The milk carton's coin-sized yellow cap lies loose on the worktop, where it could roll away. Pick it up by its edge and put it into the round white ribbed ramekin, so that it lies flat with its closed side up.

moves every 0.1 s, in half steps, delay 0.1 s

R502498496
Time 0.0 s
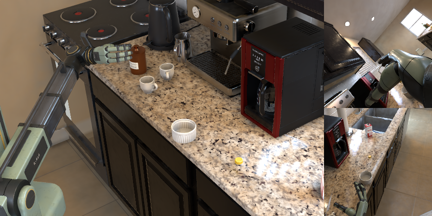C533 R452725694599494510507466406096t515488623i521606624m504606625r487607622e395745690

Rm500498500
Ri498500500m500481499r500489501
Ri496500500m500456485r500458494
R502498499i495500500m502445462r502437467
Rm502459456r503449447
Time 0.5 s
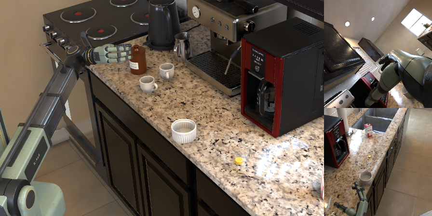C533 R452725694599494510507466406086t515488623i518605624m504572617r487577620e395745689

Ri498500500m502482469r502477457
Rr501496479
Rm500499494r500499493
Ri499500500m500500495r500500495
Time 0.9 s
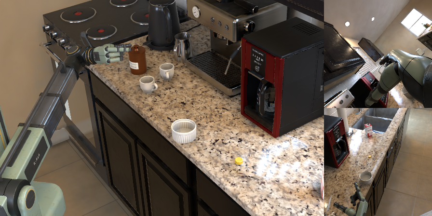C533 R452725694599494510507466406072t515488623i516605624m506544579r490539570e395745690

R511500481501500504500t500503501i500496501
R524506460500498510500t500507501i500493501r500501498
R542512431502496519500t500510501i500491501
R556518406501494527500t500511500i500490500
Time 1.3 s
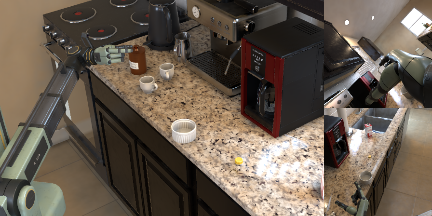C533 R454725692599496510509466406064t515493624i515599625m506544574r490540566e395744688

R565522389502492532500t500510500i500490500
R572526375500490536500t500511500i500490500
R575530370502490537500t500511500i500490500
R578532368502490537500t500511500i500489500
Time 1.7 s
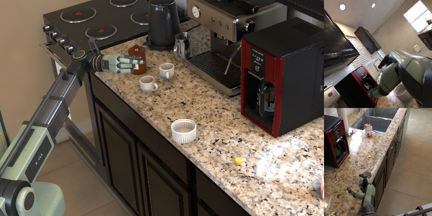C533 R466730672598515516520470407042t515508624i515585625m506544574r490540566e402740666

R580536369502492537500t500511500i500489500
R581536368502492537500t500509500i500495500
R582538369500490538500t500502500i500496500
R582540369502490537500t500502500
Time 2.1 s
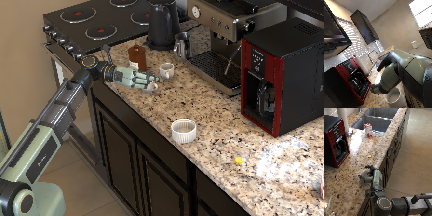C533 R477736655593532520528475408026t515518624i515576625m506544574r490540566e409738650

R582542372500490538500i500497500
R582544372502492537500t500506499i500493499m500500498r500500498
R583546374500492538500t500499500i499500500m500500501r500500501
R585548373502492537500t499500500m500500501r500500501
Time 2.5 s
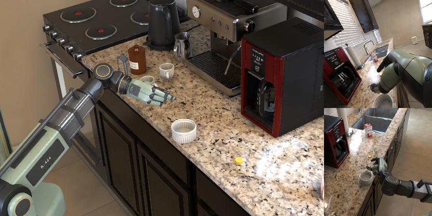C533 R489744636583550525538482409021t515521624i515571625m506544573r490540565e419735630

R587548376502490537500t500498501i500503501r500500501
R589552377502490537500
R591554380500490538500
R595558385500492538500
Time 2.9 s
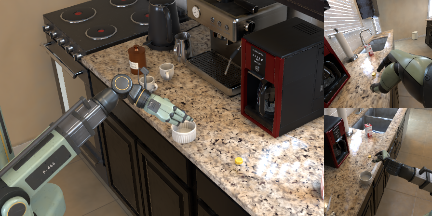C533 R502753617570565529545491411025t515519625i515574626m506543574r490540566e432734613

R592560395501494533500
R591562409500496523500
R580560430500498513500
R569554452
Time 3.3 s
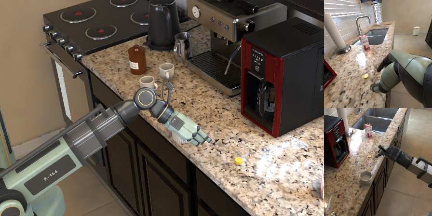C533 R516763601557576532550499413025t515519625i515574626m506543574r490540566e448734598

R550542473500500503500
R530524486
hold
R505502496
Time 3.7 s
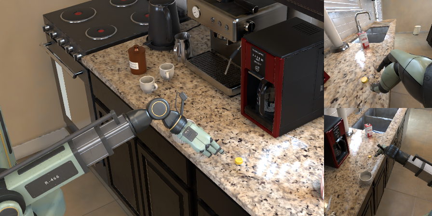C533 R523769597556577532550500413025t515519625i515574626m506543574r490540566e457739593

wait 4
R502498499
hold
hold
R500498497
hold
hold
R520510502
R542522507
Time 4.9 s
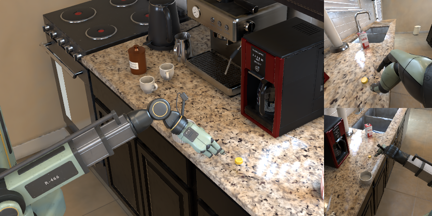C533 R524769597556577532550500413025t515519625i515574626m506543574r490540566e457739593

R563538514
R572550516
R569556516
R560560514
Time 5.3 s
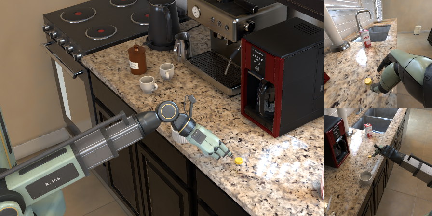C533 R531774599556577532550500413025t515519625i515574626m506543574r490540566e464743595

R547558511
R532554508
R521544504
R511532501
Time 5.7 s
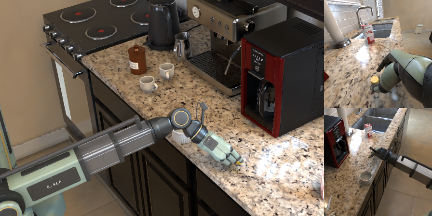C533 R540784601556577532550500413025t515519625i515574626m506543574r490540566e472751598

R506520501
hold
Rt498501499
hold
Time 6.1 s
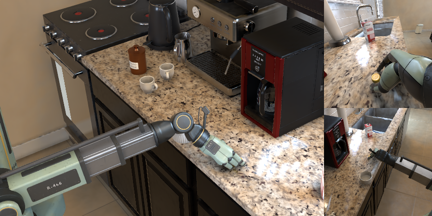C533 R541787601556576532550500413025t517519625i516574626m506543574r490540566e473754598

Rt497501499i498499499
hold
R503504500t498504500i499496500
R502500499i499496500
R502498499
Rt498504500i499495500
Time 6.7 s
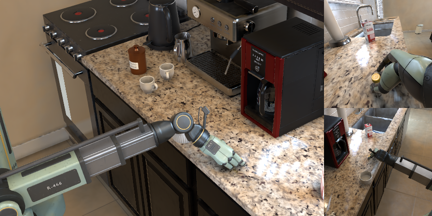C533 R541787601556576532550500413023t516521624i516574626m506544574r490540566e473754598

Rt499504500i500495500
Rt499504500i500495500
R502500499t499504500i500494500
Rt499504500i500494500
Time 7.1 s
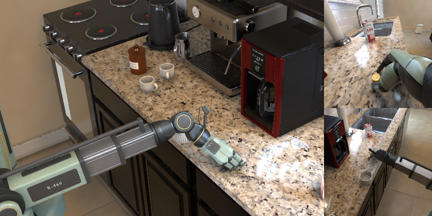C533 R541787601556577532550500413017t516525624i515570626m506543574r490540566e474753598

Rt499504500i500494500
Rt500502500
Rt500504499i500494498m500500499r500500499
Rt500509498i501490497m500500497r500500497
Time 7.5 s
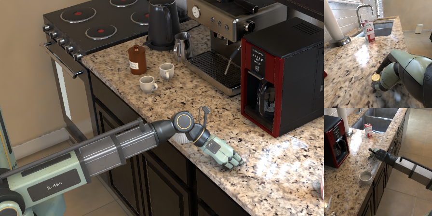C533 R541786601556577532550500413014t515526625i515566626m506543574r490540566e474753598

hold
Rt500510498i501491498m500500497r500500497
R500498497m500500497r500500497
R500488500m500500497
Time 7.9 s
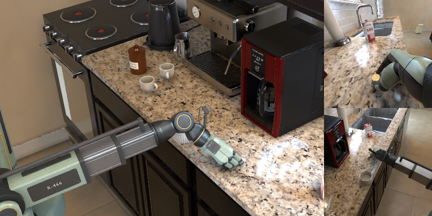C533 R541787601556577532550500413012t516527625i515564625m506544571r490540563e474753598

R498476501t500508498i501493498m500500497r500500497
R491456508t500506499i501495499m500500497r500501497
R481438518m500500497r500501498
R462426536i501495499m500500499r500501500
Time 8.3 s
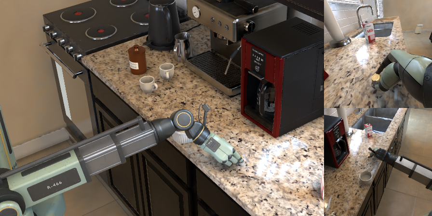C533 R541784602556577532550500413013t515527625i515565626m506544568r490540559e473751599

R443422554500498500500
R426426570497496503500
R416436581495492507500
R417450582488486514500
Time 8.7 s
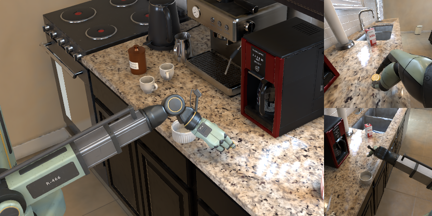C533 R531771610555577532551500414013t515527625i515565626m506544567r490541559e464739607

R423464577483478524500t501507498i501493498
R428474573478472530500t501508498i501492498
R431482574477468532500t501509498i501491498m500500499r500501499
R431490574475468533500t501510498m500501498r500501498
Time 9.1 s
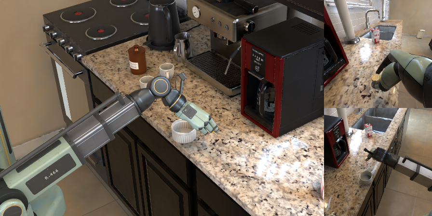C533 R519766623542586530560499420012t515527625i515565626m506544567r490542559e458731616

R431498574475468533500i501491497m500501497
R432508572475468533500r500501498
R434516571475468533500m500500498
R442524562480472529500
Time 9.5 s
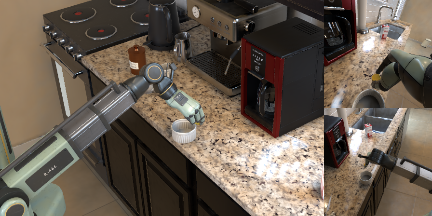C533 R508766633524594524571499430013t515527625i515565625m506545564r490543557e455728624

R452530549485480523500t500508498i501492498
R468524531491488515500t500509498i501491498
R484514515t500507498i501493499m500500501
Rt500505499i500495499m500500502r500499502
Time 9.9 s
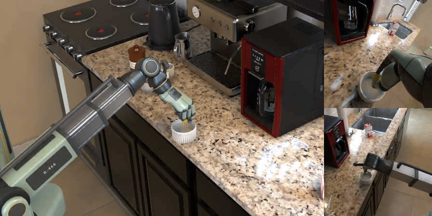C533 R499770642508598516580503440013t515527625i515565625m506545563r490543556e452728632

Ri501495499m500499503
Rm500499504r500499503
Rr500499502
R500506497
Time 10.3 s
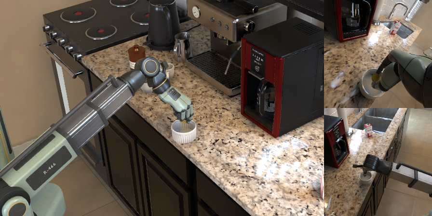C533 R499771643507598516580504440013t515527625i515565626m506544566r490542558e453728633

R500522497
R500536497
R500544497
R500544497
